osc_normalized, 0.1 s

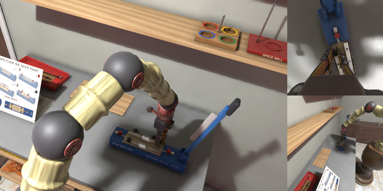R 623 -152 98, 0 0 -100, -99 16 0, 19. Base. Camera -122 -318 1081, 69 26 -68, 43 -90 9

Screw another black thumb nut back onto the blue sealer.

[0.002, -0.004, 0.000, 0.009, -0.001, -0.352, 0.86, 0.000, 0.000, 0.000]
